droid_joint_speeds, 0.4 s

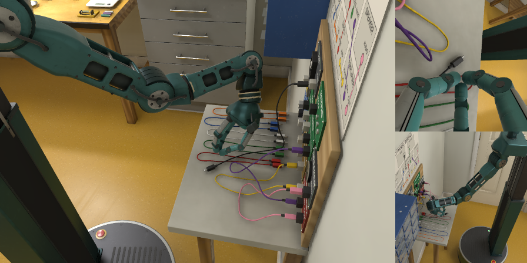R joints -26 37 57 -37 -106 -145, 449 104 55, -57 -34 -75, -77 55 33, 5, tips 0 -10 152, 9 5 153, -10 6 152. Torso joints 703. Camera 447 -539 746, -6 72 -69, 100 3 -6

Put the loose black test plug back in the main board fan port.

[0.03, 0.35, -0.92, 0.03, 0.36, 0.22, 0.98, 0.000, 0.000, 0.000, 0.003, 0.002, 0.003, -0.003, 0.003, 0.002, 0.000]
